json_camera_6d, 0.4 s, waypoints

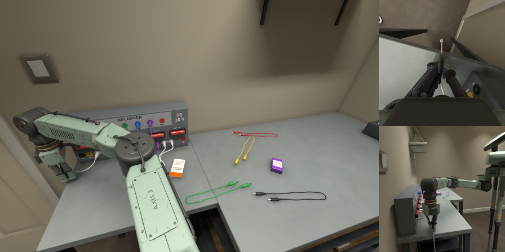R -471 193 613, 0 85 53, -52 -45 73, 2. Base. Camera 519, 0 -85 -53
{"arm": {"position": [-0.471, 0.193, 0.613], "rotation": [-0.856, 0.274, -0.439, -0.518, -0.451, 0.727], "gripper": 0.002}, "base": [0.000, 0.000, 0.000]}

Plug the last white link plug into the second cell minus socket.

{"arm": {"position": [-0.407, 0.137, 0.576], "rotation": [-0.776, 0.334, -0.536, -0.631, -0.403, 0.662], "gripper": 0.001}, "base": [0.000, 0.000, 0.000]}
